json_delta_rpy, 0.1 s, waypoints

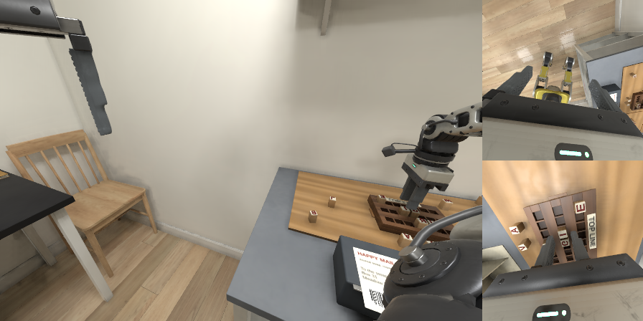R 124 -674 83, 0 0 -100, 50 -87 0, 32. L 341 5 356, 0 0 -100, 0 -100 0, 110. Base. Camera 112 -57 397, 71 -56 -43, -62 -78 0

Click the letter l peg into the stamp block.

{"right": {"position": {"x": 46.8, "y": 26.7, "z": 0.0}, "rotation": {"roll": 0.1, "pitch": 0.2, "yaw": -0.1}}, "left": {"position": {"x": 0.8, "y": -0.4, "z": -1.0}}, "base": {"forward": 0.1, "left": 0.1, "turn_left": 0.0}}
